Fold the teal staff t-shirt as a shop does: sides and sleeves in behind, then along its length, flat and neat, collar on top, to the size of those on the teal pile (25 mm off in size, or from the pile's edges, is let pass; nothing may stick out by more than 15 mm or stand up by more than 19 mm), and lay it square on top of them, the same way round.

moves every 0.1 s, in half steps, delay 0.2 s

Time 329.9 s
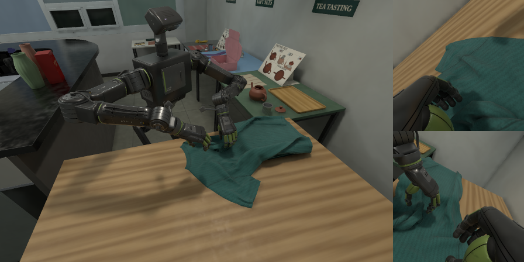C539 R497626388513597518599486506030t515524624i520569625m504569625r487570621l472572609e393575382 L530655422500600500469500595050t515486624i521420625m504420625r488420621l473418609e560615512

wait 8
L500496502
L501486504
L501476506500502500500
L503470508500504500500e511478502
Re500494500 L506468509500506500500
L506466513500508500500
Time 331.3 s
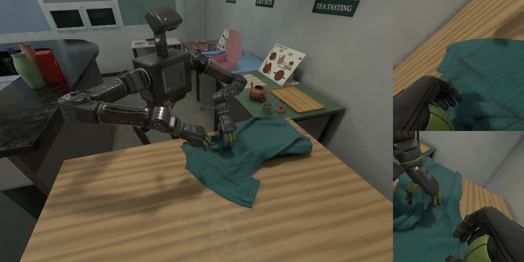C539 R497626388513597518599486506030t515524624i520569625m504569625r487570621l472572609e393575382 L530652422500600500470500596050t515486624i521420625m504420625r488420621l473418609e562613512

L507464517500508500500
L510464523500508500500
L514462524500510500500
L515464526500512500500
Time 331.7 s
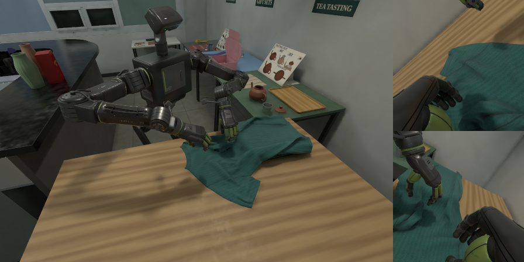C539 R497626388513597518599486506030t515524624i520569625m504569625r487570621l472572609e393574382 L531645425500600500476500597050t515486624i521420625m504420625r488420621l473418609e564608516

L515466528500512500500
L515464530500514500500
L516464532500514502500
L514466530500512502500
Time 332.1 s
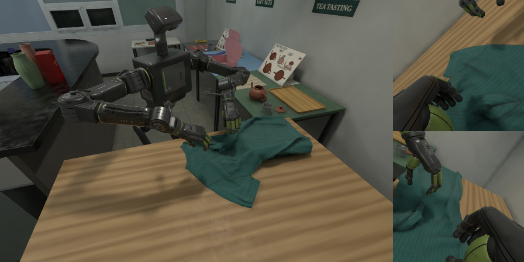C539 R497626388513597518599486506030t515524624i520569625m504569625r487570621l472572609e393574382 L535637430501600500485500599050t515486624i521420625m504420625r488420621l473418609e567604522

L511466528500512500500
L511468528500512500500
L509472529500512500500
L507474525500512500500
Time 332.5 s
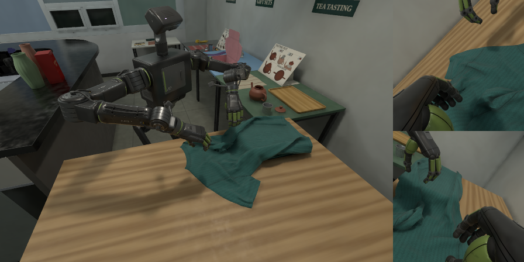C539 R497626388513597518599486506030t515524624i520569625m504569625r487570621l472572609e393574382 L538630436500600500494500600050t515486624i521420625m504420625r488420621l473418609e569600529

L506476523500510500500
L506480521500508500500
L505484519500508500500
L502490512
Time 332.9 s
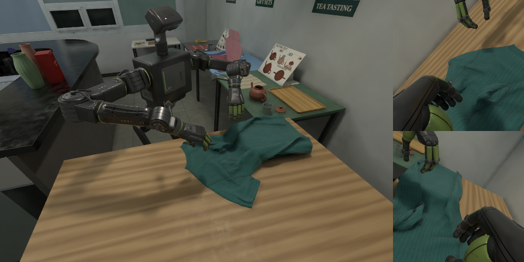C539 R497626388513597518599486506030t515524624i520569625m504569625r487570621l472572609e393574382 L539625441500600500503500600050t515486624i521420625m504420625r488420621l473418609e570598534

hold
hold
hold
L491506497t500495500i500505500m500505500r500505500l500504500
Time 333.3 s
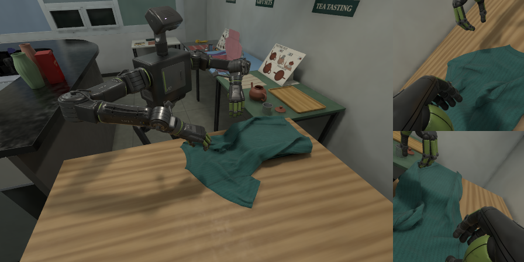C539 R497626388513597518599486506030t515524624i520569625m504569625r487570621l472572609e393574382 L540623443500600500506500600050t515486624i521420625m504420625r488420621l473418609e570597535

L482514491500502500500
L476520488t500495500i500505500m500505500r500505500l500504500
L473522485t500499500i500501500m501500500r500503500l500504500
L471524483500502500500t500493499i500504499m500501500
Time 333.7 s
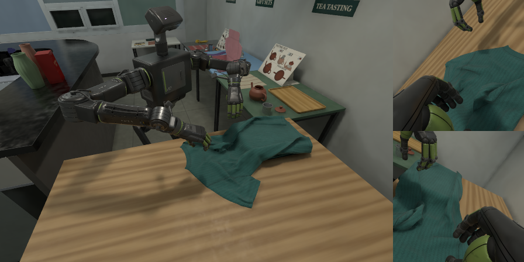C539 R497626388513598518599486506030t515524624i520569625m504569625r487570621l472572609e393574382 L537626441500600500506500600041t515481624i521425625m504425625r488425622l473422609e569599532

L469528483t500498500i500502500m500502500
L469532483500502500500t500494499i500504500r500501500
L469534483t500501500i500499500m500499500
L469538483498502500500i500499500m500501500
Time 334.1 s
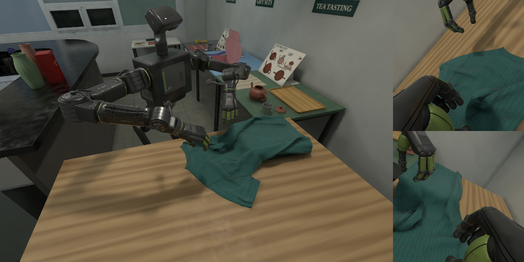C539 R497626388513598518599486506030t515524624i520569625m504569625r487570621l472572609e393574382 L530633437500600500508500600034t515477624i521428625m504427625r488427621l473425609e568603526

L467540484498504500500i500499500
L465540484500504500500
L467540484500504500500e489520473
L471542487500504500500e491520481
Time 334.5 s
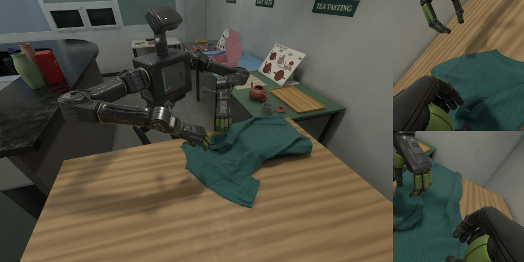C539 R497626388513598518599486506030t515524624i520569625m504569625r487570621l472572609e393574382 L523642433500600500510500599035t515478624i521428625m504428625r488427621l473425609e565608520

L478542490498504500500
L487542496
L494544499
L498540500
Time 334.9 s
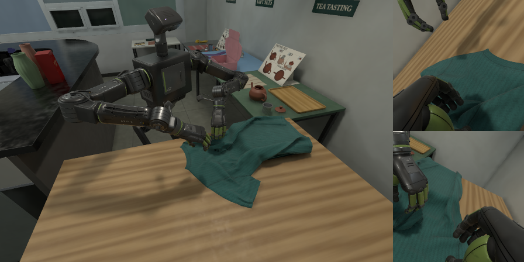C539 R497626388513597518599486506030t515524624i520569625m504569625r487570621l472572609e393574382 L518652430500600500513500599035t515478624i521428625m504428625r488427621l473425609e563613518

L498538502500500500500
L498536502
L498530502
L500516502
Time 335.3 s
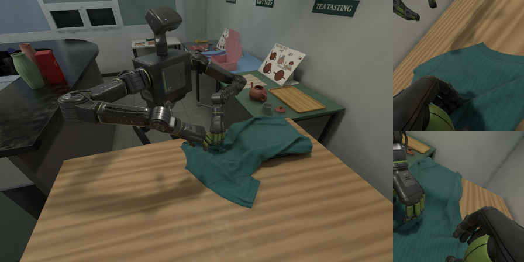C539 R497626388513597518599486506030t515524624i520569625m504569625r487570621l472572609e393574382 L517661429500600500513500599035t515478624i521428625m504428625r488427621l473425609e561618519

hold
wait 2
L500500502t500496500i500504500m500504500r500505500l500504500
L500500500
L498502500i500504500m500504500r500505500l500504500
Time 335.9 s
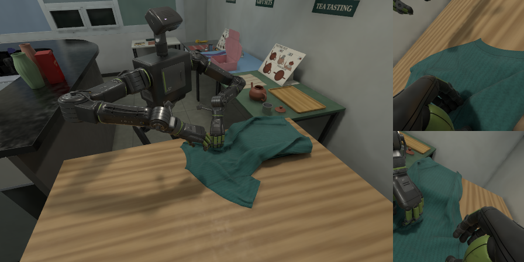C539 R497626388513597518599486506030t515524624i520569625m504569625r487570621l472572609e393574382 L517663429500600500513500599035t515478624i521428625m504428625r488427621l473426609e561619519

L498502500t500497500i500504500m500504500r500505500l500505500
Lt500497500i500504500m500504500r500505500l500505500
L500498502t500497500i500505500m500504500r500505500l500505500
Lt500497500i500505500m500504500r500505500l500505500
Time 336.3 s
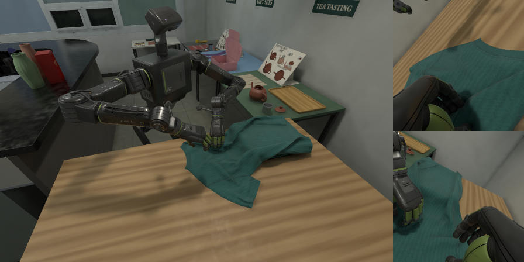C539 R497626388513597518599486506030t515524624i520569625m504569625r487570621l472572609e393574382 L517664429500600500513500599025t515473624i521433625m504434625r488434622l473432609e560620519

Lt500497500i500505500m500504500r500505500l500505500
Lt500496500i500505500m500504500r500505500l500505500
Lt500496500i500505500m500504500r500505500l500505500
Lt500496500i500505500m500504500r500505500l500506500
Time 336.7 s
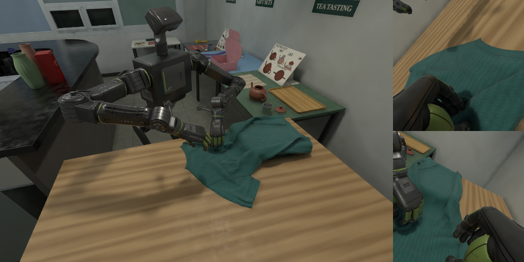C539 R497626388513597518599486506030t515524624i520569625m504569625r487570621l472572609e393574382 L517664429500600500513500599016t515470624i521439625m504439625r488441622l473438609e560620519

Lt500496500i500506500m500505500r500505500l500506500
Lt500495500i500506500m500505500r500505500l500506500
Lt500495500i500507499m500505500r500505500l500506500
Lt500494500i500507499m500505500r500505500l500505500
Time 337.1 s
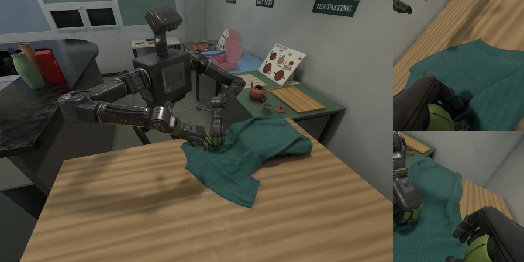C539 R497626388513597518599486506030t515524624i520569625m504569625r487570621l472572609e393574382 L517664429500600500513500599007t515466624i521445626m504444625r488447622l472445610e560620519

Lt500493500m500505500r500504500
Lt500495499i500506498m500506499
Lt500489497m500503498
Lt502476491i498513495m501507496
